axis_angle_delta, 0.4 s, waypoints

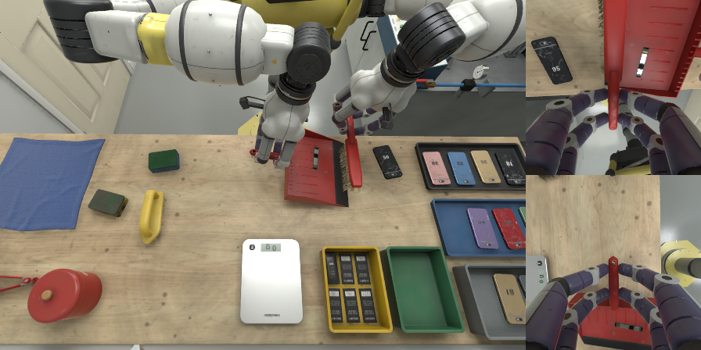R 617 -165 106, 9 -22 -97, -98 18 -13, 16, tips 30 -20 234, 29 21 234, -29 21 234, -29 -20 233. L 551 106 129, -16 -8 -98, -15 -98 10, 16, tips 29 20 233, 29 -21 234, -29 -21 234, -29 21 233. Camera 989 -240 784, -41 6 -91, 14 99 1

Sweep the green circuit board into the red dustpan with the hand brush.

right position: 0.0 0.0 0.0; rotation: -0.99 0.13 -0.07 0.4; gripper: 0.1; thumb: 0.0 2.4 -1.1; index: 0.0 -3.8 -1.9; middle: 0.0 -3.8 -1.9; ring: 0.0 3.4 -1.6
left position: 3.1 8.2 1.9; rotation: 0.07 -0.01 1.00 5.1; gripper: 0.1; thumb: 0.0 -2.2 -0.9; index: 0.0 3.8 -1.9; middle: 0.0 3.8 -2.0; ring: 0.0 -3.4 -1.5
